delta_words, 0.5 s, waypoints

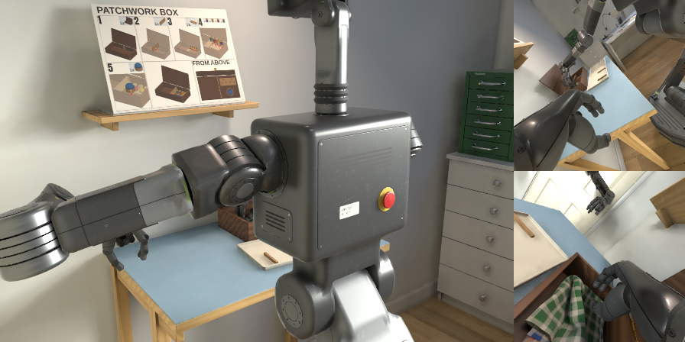R -46 540 1459, -38 91 -14, -69 -38 -62, 22, tips 15 28 124, 24 65 125, 6 66 125, -10 40 66, -21 40 59. L -303 472 981, 19 97 14, -77 24 -60, 40, tips 15 -19 124, 24 -74 125, 6 -75 125, -10 -40 66, -21 -39 59. Base. Camera 604, 0 26 97, 100 2 0

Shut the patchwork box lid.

R right 1 up 34 near 3 tipaway 0 open 18t500491500i500509500m500509500r500500499l501499501 L right 1 tipaway 0 close 1t500500500i500500500m500500500r500500499l500500500 B500501500
